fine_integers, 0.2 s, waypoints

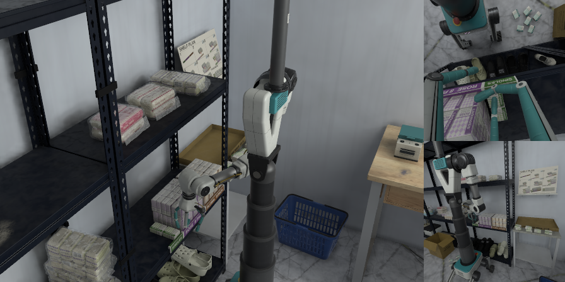R 309 104 744, 8 0 -100, 67 74 6, 77, tips 0 -47 199, -31 -18 157, -45 26 199. Base. Camera -537 1479 2117, 40 -77 -49, -89 -46 0
30860,10407,74356,11022,28635,480,7670,0,-4676,19935,-3099,-1752,15709,-4484,2610,19937,0,0,0

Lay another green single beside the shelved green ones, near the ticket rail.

26820,4892,74432,9401,29738,141,7645,0,-4675,19938,-3097,-1746,15702,-4541,2640,19914,-5,2,1
